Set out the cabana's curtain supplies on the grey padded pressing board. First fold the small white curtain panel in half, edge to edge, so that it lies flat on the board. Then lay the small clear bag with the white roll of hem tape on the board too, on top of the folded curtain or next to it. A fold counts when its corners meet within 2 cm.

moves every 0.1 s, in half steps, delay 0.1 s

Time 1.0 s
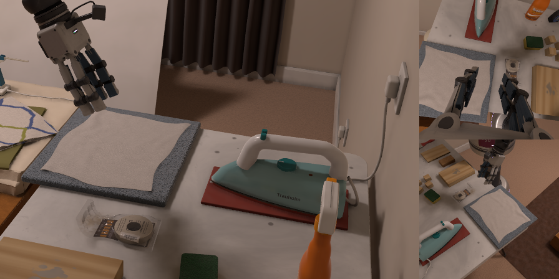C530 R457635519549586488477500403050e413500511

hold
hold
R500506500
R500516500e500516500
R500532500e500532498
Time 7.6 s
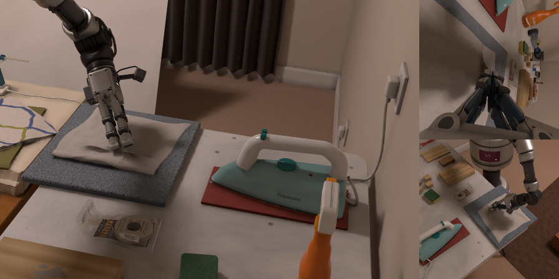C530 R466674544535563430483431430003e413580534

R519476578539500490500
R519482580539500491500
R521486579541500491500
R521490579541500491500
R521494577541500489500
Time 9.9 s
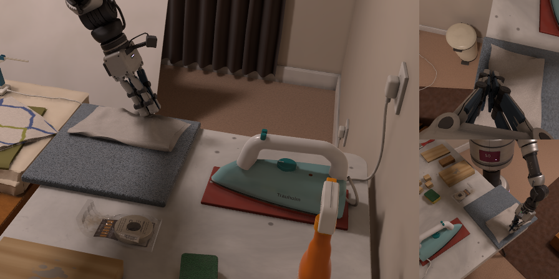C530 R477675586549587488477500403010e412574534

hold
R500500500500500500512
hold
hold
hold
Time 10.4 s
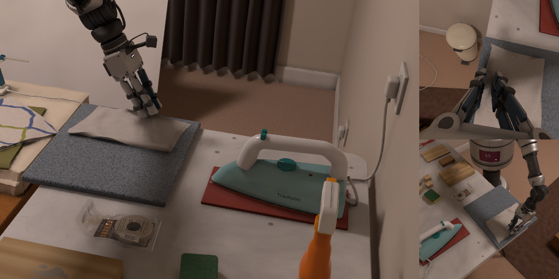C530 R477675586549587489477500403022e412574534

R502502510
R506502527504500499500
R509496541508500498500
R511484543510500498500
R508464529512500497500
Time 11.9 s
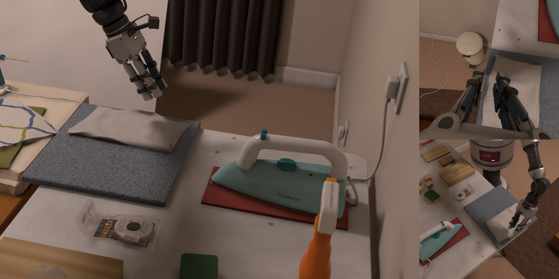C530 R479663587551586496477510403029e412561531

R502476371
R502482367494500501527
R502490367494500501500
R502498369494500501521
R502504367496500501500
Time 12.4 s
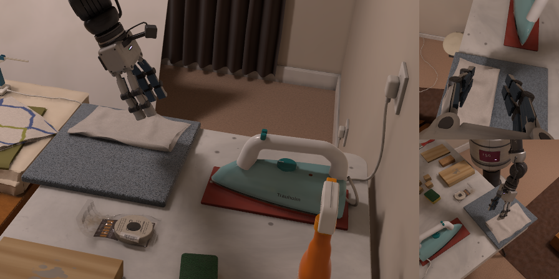C530 R479657552550586495478507403074e416536514

R502508367496500501519
R501510365494500501500
R502510367494500501512
R502510367
R502510369496498501500
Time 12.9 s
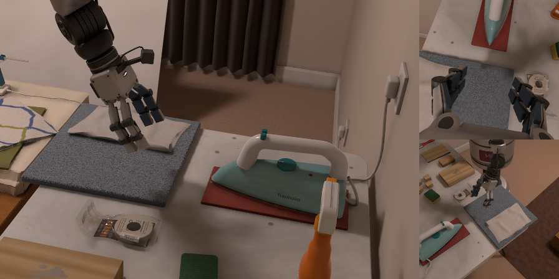C530 R480659524550586493479504402099e421530504

R502510371496498501500
R502510369494500501500
R502510369496500501500
R502510377496500501500
R502506416
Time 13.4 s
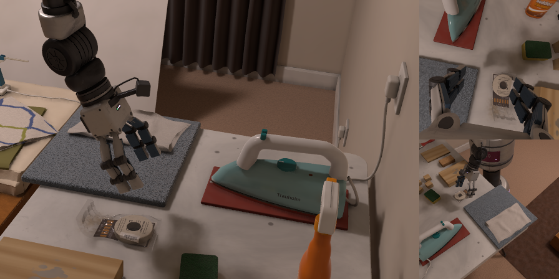C530 R480661490549587491479501402100e430526484

R500502463
hold
hold
hold
R500534502
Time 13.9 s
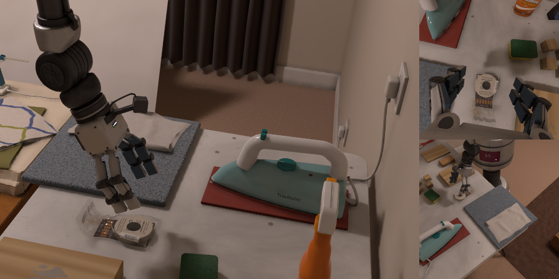C530 R480662482549587490479500402100e431526481

R500566502
R500586502
R502574502
R500556502
R500542500
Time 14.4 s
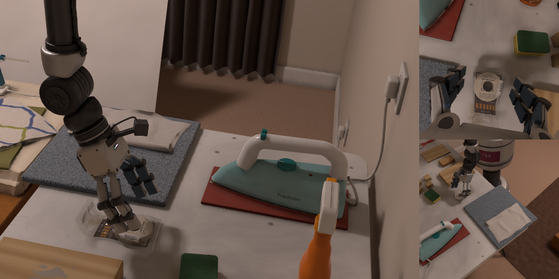C530 R481675482549587490479500402100e439538485

R500524500
hold
hold
R500500500500500500464
hold
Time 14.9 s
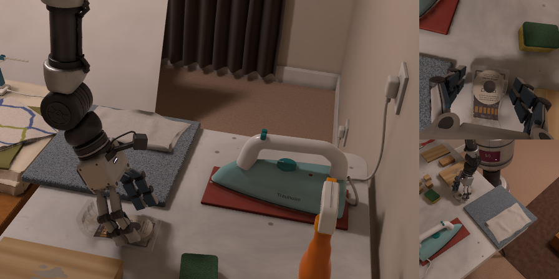C530 R481681482549587490479500402100e442543486

hold
hold
hold
hold
hold
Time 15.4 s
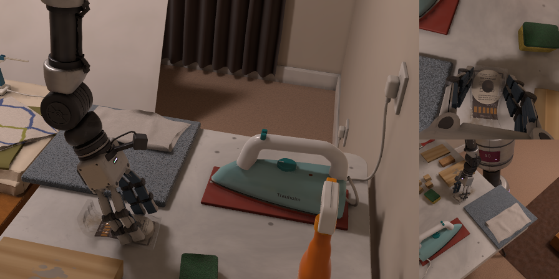C530 R481681482549587490479500402070e442543486

hold
hold
R500502500500500500497
R500496500
R500472500
R500444500
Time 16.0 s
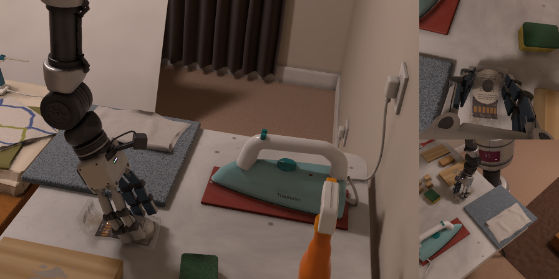C530 R481680482549587490479500402066e442543486

R500424500
R500424500
R500450500
hold
R500498500
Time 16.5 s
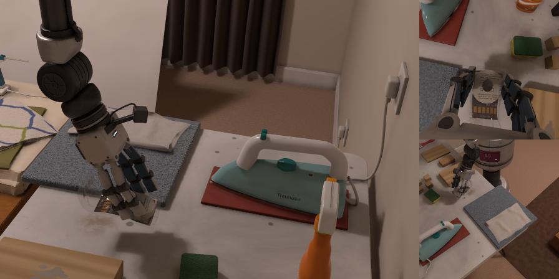C530 R481666482549586490479500402065e434530483

hold
hold
R487500542
R475500583
R465500614498502502500
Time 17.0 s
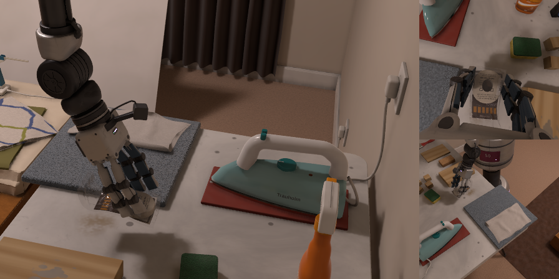C530 R480666484549587490479500402065e433530484

R465500614
R465500612500502502500
R465500612502502502500
R465500612
R466504608503502503500
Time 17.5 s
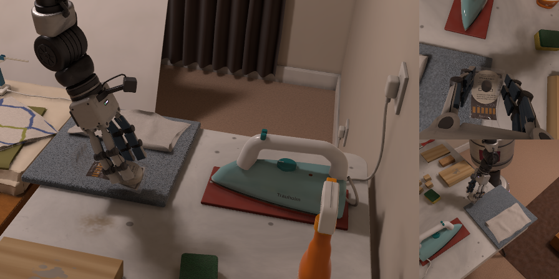C530 R471665513548587489477500403065e421532505

R471528590
R480550568500502502500
R489560535
R497548515
R498528500
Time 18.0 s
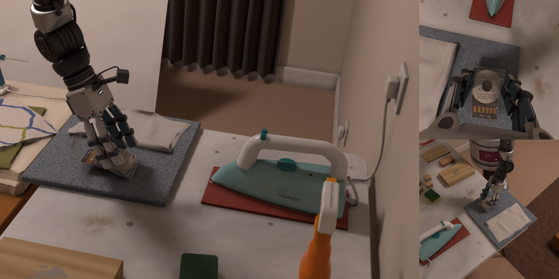C530 R466674530546588488476499403065e418541516

hold
hold
hold
R502502500500500500524
hold
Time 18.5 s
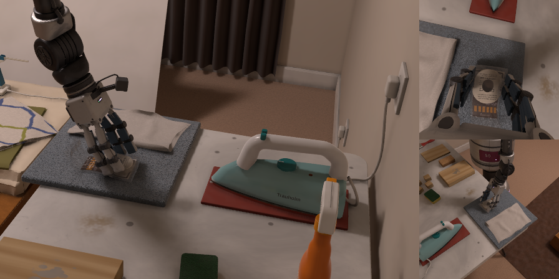C530 R466676530547588489476500403066e419542517

hold
hold
hold
hold
R500480500500500500507
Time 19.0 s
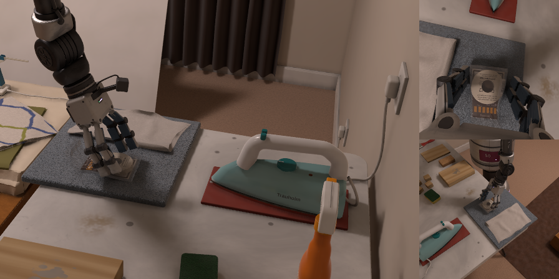C530 R466677530547588488476500403090e419543517

R500446500
R500416500500500500514
R500406498
R500406500500500500509
R500406500
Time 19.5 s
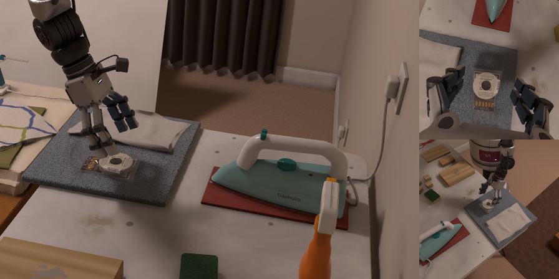C530 R466664530547588489476500403104e415532512

R500424500
R500458498
hold
hold
hold
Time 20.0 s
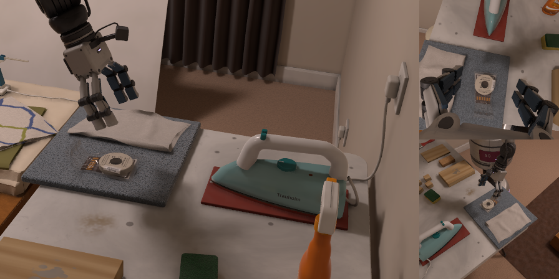C530 R466649530547588489476500403110e409522505

hold
hold
hold
hold
hold
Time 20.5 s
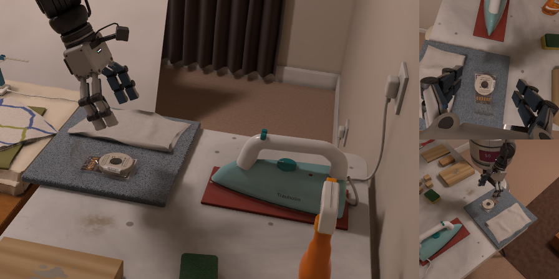C530 R466649530547588489476500403110e409522505

hold
hold
hold
hold
hold
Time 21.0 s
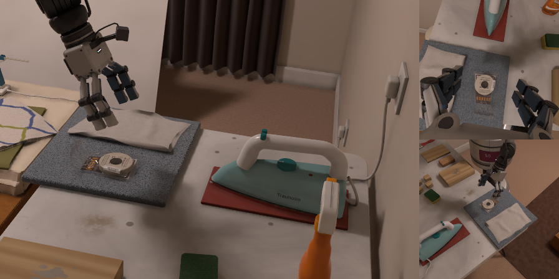C530 R466649530547588489476500403110e409522505

done
